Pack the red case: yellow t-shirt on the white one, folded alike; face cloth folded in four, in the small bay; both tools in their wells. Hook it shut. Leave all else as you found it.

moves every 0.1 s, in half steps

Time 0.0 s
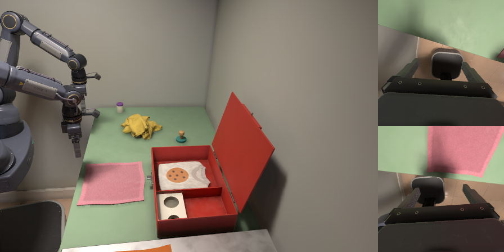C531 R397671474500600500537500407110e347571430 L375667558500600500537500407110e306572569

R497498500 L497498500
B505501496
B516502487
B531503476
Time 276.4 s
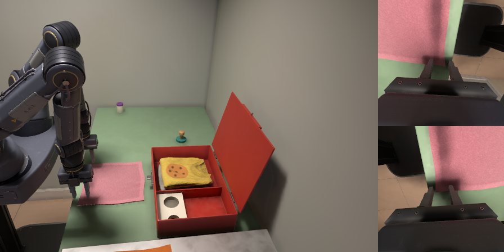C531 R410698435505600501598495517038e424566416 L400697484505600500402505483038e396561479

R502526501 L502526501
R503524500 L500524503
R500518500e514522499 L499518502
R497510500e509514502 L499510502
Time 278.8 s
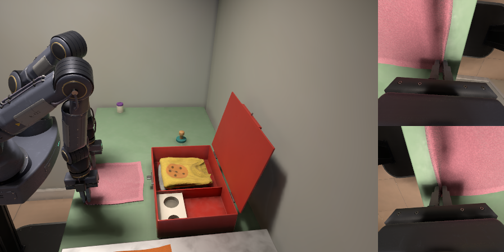C531 R415704436505600500598495517007e427571417 L405705485505600501402505482008e401568478

R500504500
hold
hold
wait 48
R503490500 L502488501500500497500
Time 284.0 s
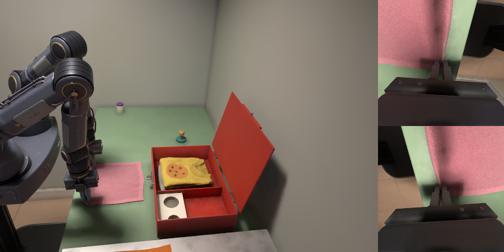C531 R415704436506600501598494517006e428572416 L405705485505600501402505482008e401568478

R507476501500500497500 L507474501
R510470503501500496500 L509466502501500496495
R510468503501500496490 L509466502501500496500
R510470503 L512470502
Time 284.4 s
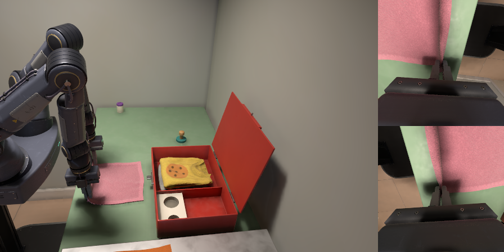C531 R417699436508600502598492517005e423565417 L407698485508600501402508483007e397562481

R513474503e463464537 L516476503
R517476504e458466549 L517478504
R517476504498500499500e461470540 L517476504
R519476506e471476515 L517476504
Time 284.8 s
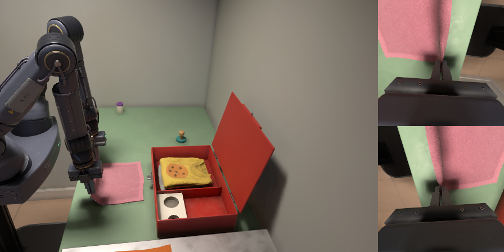C531 R420694437508600502598492517004e414557425 L410694486508600501402508483004e396557489

R520478504e495486466 L517478504
R521480503500500503500 L520480504
R521482503500500506500 L523482504499500504500
R523484504500500506500 L526484504499500507500
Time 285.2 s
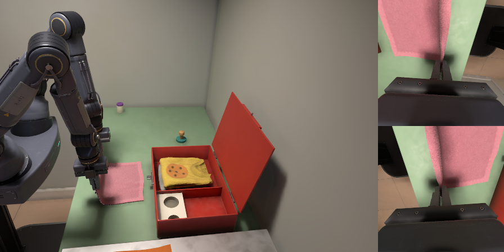C531 R425690438507600501598493517004e415556413 L414689487508600501402508483004e395554498

R526484506499500504500 L526484506499500507500
R525484505498500506500 L525484505499500504500
R523484504499500507500 L523484504499500504500
R523488504499500507500 L525490505499500507500
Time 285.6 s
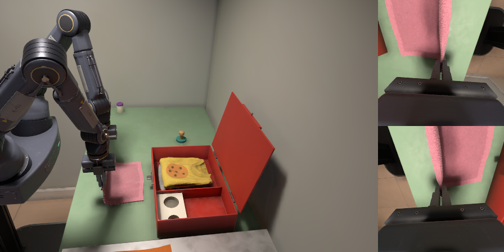C531 R431686439502600500598498517004e417558404 L421685488503600500402503483004e396555508

R525494505499500507500 L525494505498500509500
R526498506499500507500 L525498505498500509500
R525496505499500507500 L525496505499500507500
R523496504498500509500 L525496505499500507500
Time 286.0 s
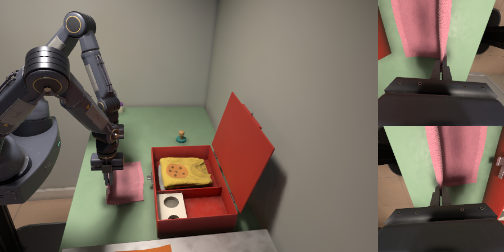C531 R437685440497600500598503517004e420561400 L427685489496600499402496483004e399558515

R525496505498500509500 L525496505499500507500
R525502505499500507500 L523502504498500509500
R523506504499500507500 L525506505498500509500
R523508504499500507500 L525508505499500507500
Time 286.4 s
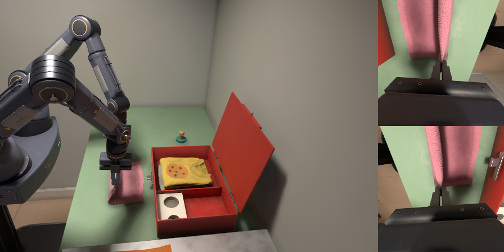C531 R443685441491600499598509517004e423566399 L433685490490600498402490483004e403562518

R525508505496500507500 L525508505499500507500
R525508505496500507500 L525508505499500507500
R523508504499500507500 L522508505498500506500
R514504502 L512504502499500504500
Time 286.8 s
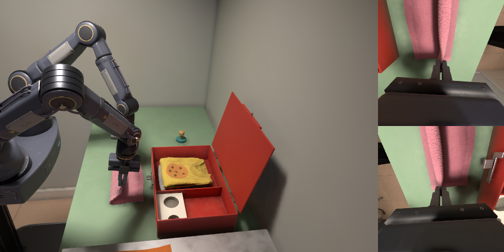C531 R448687442486599497597514517004e427571399 L438687491486599498402486483004e407567520

L503502500
hold
R497500500
hold
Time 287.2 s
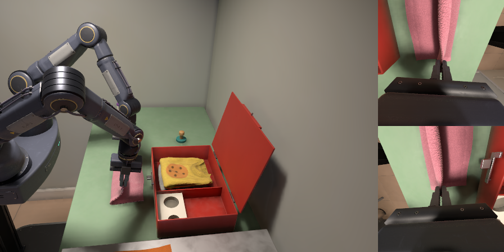C531 R449687442485599497597515517004e428572399 L439687491485599497403484483004e407568520

hold
hold
R506506502499500502500 L506506502499500502500
R513514503 L512514505
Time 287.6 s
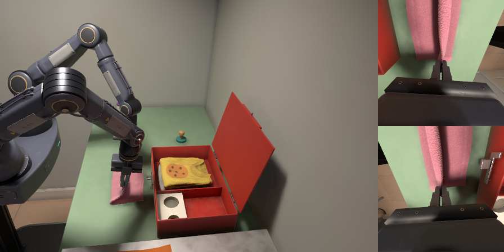C531 R450688442484599497597516517004e428573400 L440688491484599497403484483004e408569520

R517518504500500503500 L515518505
R517518501 L516518503
R517516501 L516516503500500503500
R516516503 L513518503
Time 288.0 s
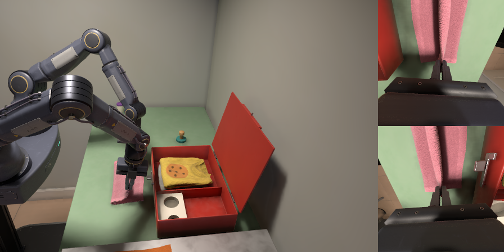C531 R454692443483599497597517517004e431577401 L443692492483599497403483483004e411573520

R513516503 L512516502
R507516501 L507516501
R507516501 L506516502
R506516502 L506518502500500497500
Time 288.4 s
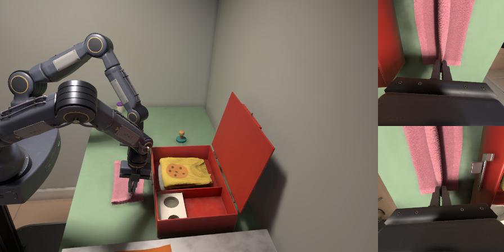C531 R456696443484599497597517517004e433581402 L446696492483598497403483483004e413577520

R506516502 L506516502
R507516501498500499500 L504516501
R506516500500500497500 L504516501
R506516502500500497510 L506516502501500498510
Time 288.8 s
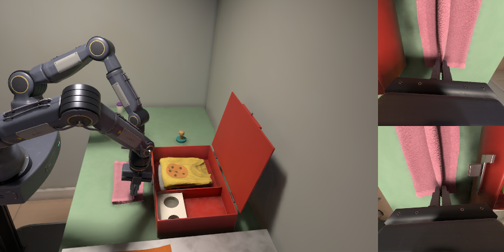C531 R458700443485599497597516517004e435584403 L447700493484599497403484483004e415580520

R509508502501500493500 L509508502501500493500
R509502502503500490517 L508502499502500488517
R507498501503500490500 L507498501502500488500
R507498501502500491507 L506498502501500493516
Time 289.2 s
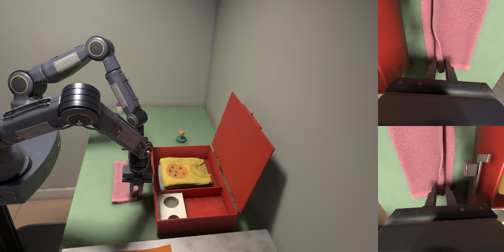C531 R461701444491600499598509517028e434583404 L449701493491600498402491483027e415579518

R506498502501500493500 L509498502501500493500
R506498502500500494500 L507498501501500493500
hold
R500498500500500497500 L500498500
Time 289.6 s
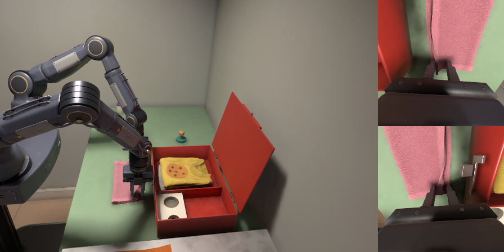C531 R462701444494600499598506517028e434582405 L451701493495600499402495483028e414578517

R500498500 L499498502
hold
hold
hold
R497490500 L500490500501500498500
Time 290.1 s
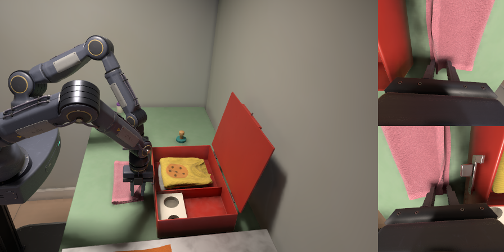C531 R462701444495600499598505517028e434582405 L451701493495600499402495483028e414578517

R497482500 L500482500
R497480500501500498500 L500480500
R497480500 L502482501
R500480500500500497500 L503480500500500497500
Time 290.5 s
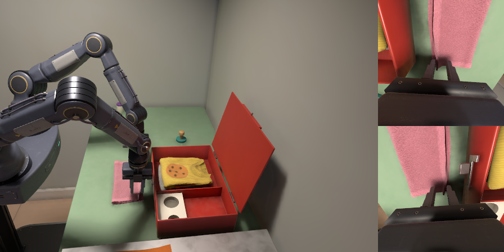C531 R462697444496600500598504517028e432579404 L452697493496600499402495483028e413576518

R500482500 L502480501
R498488499
R497494500
hold
hold
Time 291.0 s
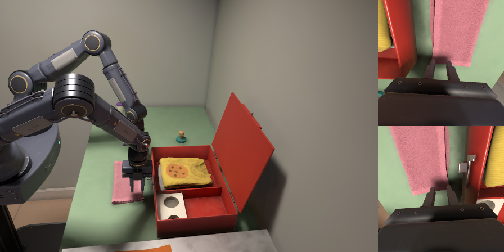C531 R462695444497600499598503517028e431577404 L452695494496600499402496483028e412574518

R493492499500514500500 L498486506
R487486497500528500503 L495474512500500497500
R485482495500532500500 L494470516498500496500
R488482495502532501504 L494472516497500497500
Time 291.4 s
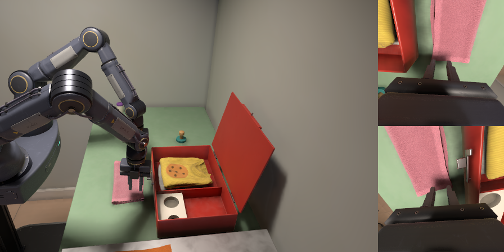C531 R460693443497600500600503501031e430574404 L452691496498600499401498483028e409571520

R488482495500532503500 L495472515497500497500
R488482495499532502500 L494472516
R485482495500532500500 L494472516498500496500
R485484495502532501503 L494472516497498497503
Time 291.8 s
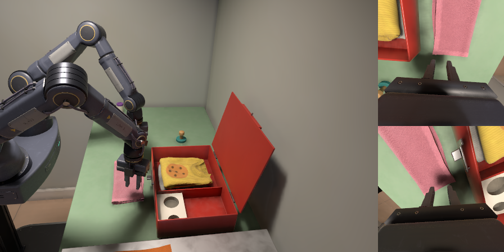C531 R458689443495600501597505477032e427570404 L451685499500600497401500483028e405566524

R488494495502534501500 L493474523
R491504498500536500500 L492480530498500499506
R493506499500534500500 L491482532496502499500
R494506498502534501500 L491482532496500499500
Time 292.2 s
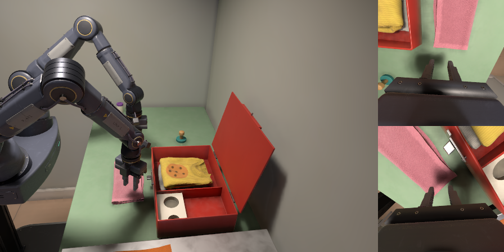C531 R456689442495600502589505456035e426568405 L450681504501600495402500483034e401563530

R494508498502536501500 L490482533
R493508496502536501503 L491482532497500500505
R491508498500536500500 L491482532496500499500
R493508496500536500500 L491480532496500499503
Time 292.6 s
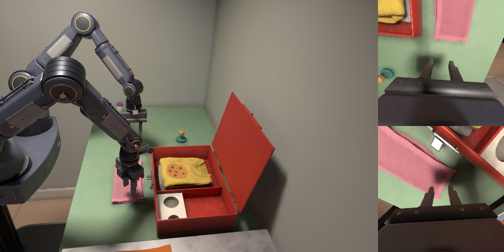C531 R455691441496600505572506431035e426568407 L448677512501600492402500483039e396561536

R493508499502534501500 L491480532
R493508496502534501504 L491482532497500500503
R493508496500536500500 L491482532496500499500
R493508496500536500500 L490482533496500499503
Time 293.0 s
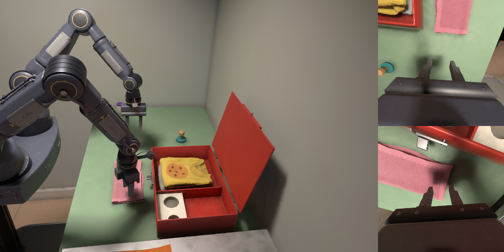C531 R454693441496600506554507416040e425568409 L447673518502599490402500483045e391559541

R494506498502536501500 L490482533
R493508496502536501500 L490482533497500500500
R493508496501534498500 L492480530496500499500
R494508498501534498500 L492482530
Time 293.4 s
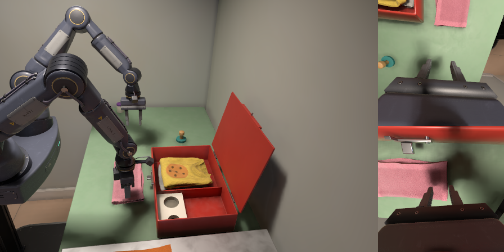C531 R453695440498600508526508404040e425567411 L445669526502599487402500483048e386558546

R497504497502520501500 L494490519
L498496506500500500503
R498498499500500500500
hold
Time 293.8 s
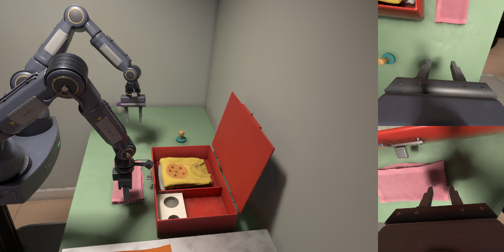C531 R452696440498600509517509402040e425568412 L444668529502599486401500483051e385558547

hold
hold
R498512499
R498526499
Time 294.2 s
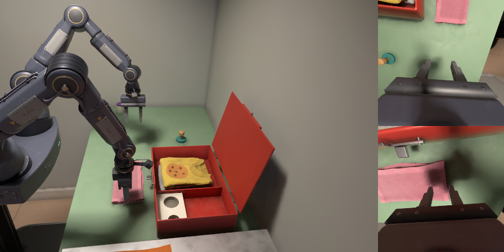C531 R452696440499600509517509402040e426568412 L444668529502599486401500483051e385558547

R500532497
R501528498
R498520499
R497514500
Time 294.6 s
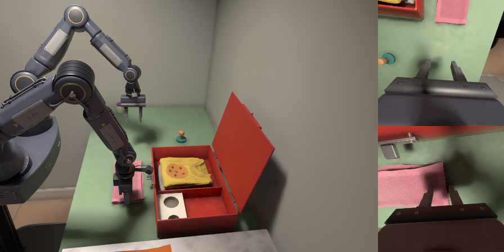C531 R453702440498600509517509402040e429573414 L444668529502599486401500483051e385558547

R498510499
R498508499
hold
hold
R499502502500500500495
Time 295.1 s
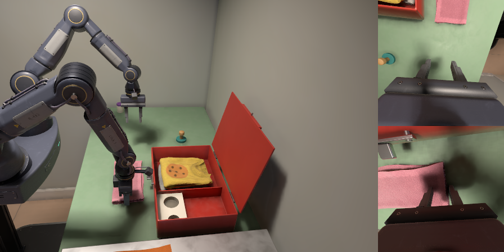C531 R453704440499600509517509402040e429574414 L444668529502599486401500483051e385558547

R499504504500500500490
R498502506
R496502507500500500490
hold
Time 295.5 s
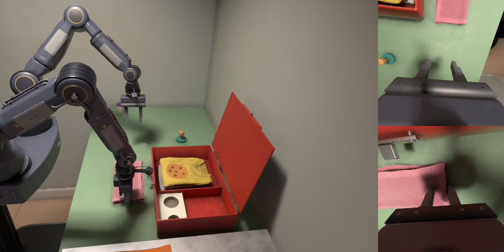C531 R453704441499600509518510402030e430574414 L444668529502599486401500483051e385558547

R496502505497500500490
hold
R496504505500500500495
R496504505500500500500
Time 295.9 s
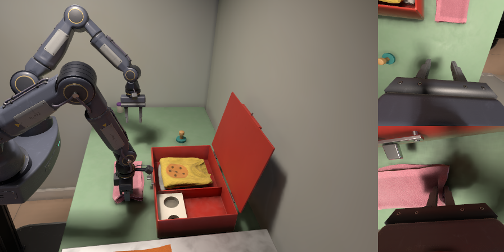C531 R452704442499600509518509402016e429574416 L444668529502599486401500483051e385558547

R496504505500500500495
R495504506
R496504505499502502494
R495504503499500502494
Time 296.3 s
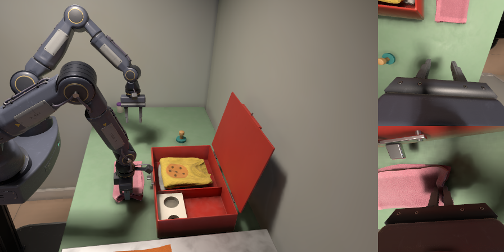C531 R452704443498600509517509402011e429574417 L444668529502599486401500483051e385558547

R496504502500500500495
R497504500500500500495
R496504499500500500495
hold
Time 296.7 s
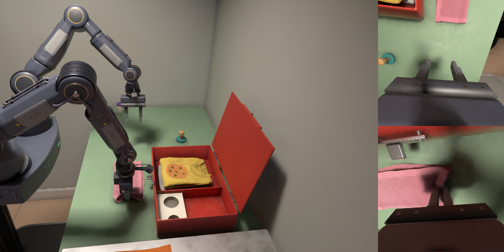C531 R452704444499600509517509402010e429574417 L444668529502599486401500483051e385558547

hold
R495492503 L500498506498500499500
R495478506 L502498513496500499500
R497470510502500501500 L503496515
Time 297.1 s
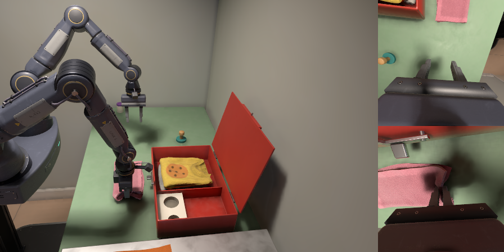C531 R452702444499600509517509402008e428572417 L445668530503599485402500483051e384558548

R497468510503500500500 L502496513497500500500
R495470512e489482488 L504496511496500499500
R494472516e491486495 L502498510
R494472519e490486502 L502500510
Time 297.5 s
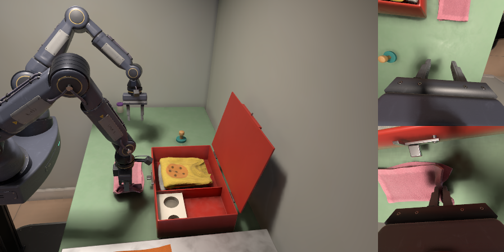C531 R451696447499599510517510402008e425568415 L446667533503598482402500483051e384559550

R494474519e489486507 L502498510498500499500
R496476520e488488508 L502498510
R496476520e489488509 L502496510497500500500
R493478523497500500500 L501496508497500500500
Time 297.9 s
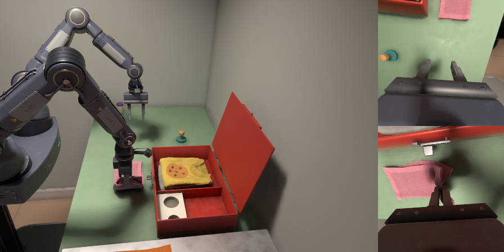C531 R451691451499600510517510402008e422565417 L447667535503598481402500483051e384560552

R494482526493500499500 L501498508
R494484526491500498500 L503498508498500499500
R494484526491500498500 L502498510497500497500
R492484528491500498500 L501498508
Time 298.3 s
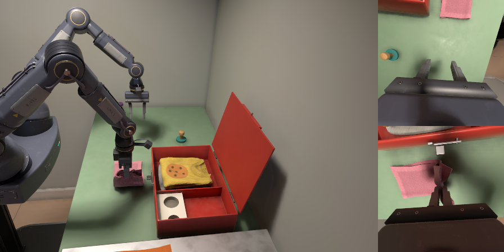C531 R450687457499600504517504402008e419562425 L448667537504598479401500483051e383561553

R492484528491500498500 L501498508497500500500
R494488526490500499500 L502498510497500500500
R495492527488500498500 L502498510497500500500
R494496526487500497500 L502498507
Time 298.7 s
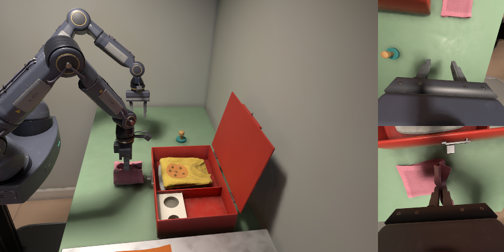C531 R448684464501600496517496402008e416562434 L448667540504597477401500483051e383562555

R494496526487500497500 L502498507498500499500
R494496526488500498500 L502498507498500499500
R494496526488500498500 L501498508497500500500
R495502525488500498500 L503496508497500500500
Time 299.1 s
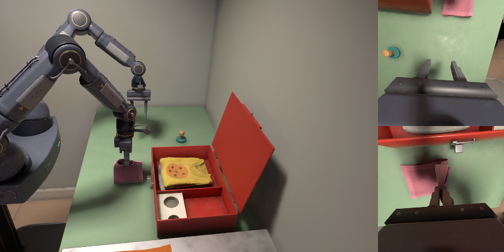C531 R447684470502599487517487402007e412563443 L449667542504597476402500483051e383563556

R493506523491500498500 L503496508498500499500
R493508523491500498500 L502496507498500499500
R493506523491500498500 L501498508
R493508523491500498500 L502498510497500500500
